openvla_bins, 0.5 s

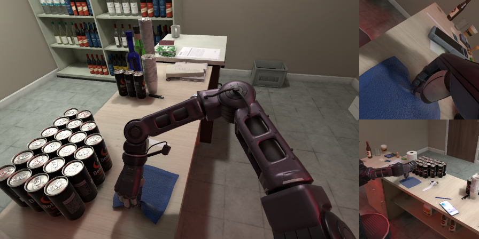R -118 228 534, 2 78 62, -25 60 -76, 0, tips 12 33 103, 16 46 105, 3 45 104, -10 42 102, -23 43 92. Camera 536, -2 -78 -62

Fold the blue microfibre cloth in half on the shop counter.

135 90 130 128 128 128 0 127 118 133 129 133 131 128 130 129 128 127 128 128 127 128
